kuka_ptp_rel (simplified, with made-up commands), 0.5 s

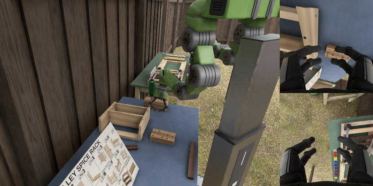R joints 27 27 49 39 121 148 57, 577 -447 343, 5 -1 -100, 80 59 4, 60, tips 19 -38 146, 18 38 147, -18 38 146, -18 -38 147. L joints -19 -36 67 60 33 -133 116, 356 173 126, -14 33 -93, -65 -74 -16, 31, tips 18 28 131, 18 -20 131, -18 -20 131, -18 20 131. Torso joints 844. Base. Camera -500 873 790, 75 -49 -43, -54 -84 3

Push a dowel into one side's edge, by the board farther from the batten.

R: PTP_REL {A1 -0.02, A2 0.18, A3 -0.22, A4 -0.03, A5 0.09, A6 -0.12, A7 0.11}
R: GRIP(59.9)
L: PTP_REL {A1 -0.46, A2 -17.63, A3 -4.96, A4 19.75, A5 -4.64, A6 9.97, A7 -29.27}
L: GRIP(20.0)
L: SET_thumb({thumb_x 0.0, thumb_y -4.8, thumb_z 0.0})
L: SET_index({index_x 0.0, index_y 1.2, index_z 0.0})
